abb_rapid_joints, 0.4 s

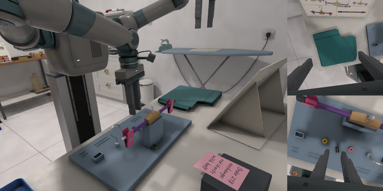R joints 103 24 -110 122 -91 71 -97, 486 -63 107, 5 2 -100, 24 -97 0, 33. L joints 125 54 -101 96 -67 106 -137, 560 369 396, 0 0 -100, 0 -100 0, 128. Torso joints 633. Camera 918 -494 396, -62 70 -36, 76 65 -5
T_ROB_R: MoveAbsJ [102.6,24.3,-110.4,122.0,-91.4,70.6,-97.3], vmax, fine, tool0;
T_ROB_R: g_MoveTo 32.6;
T_ROB_L: MoveAbsJ [125.4,53.8,-100.9,95.9,-67.4,105.5,-136.8], vmax, fine, tool0;
T_ROB_L: g_MoveTo 128.0;
Set_torso [632.7];

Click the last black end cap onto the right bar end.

T_ROB_R: MoveAbsJ [98.5,24.4,-114.0,118.7,-92.9,68.4,-114.7], vmax, fine, tool0;
T_ROB_L: MoveAbsJ [125.5,53.7,-100.9,95.9,-67.3,105.6,-136.8], vmax, fine, tool0;
Set_torso [631.7];
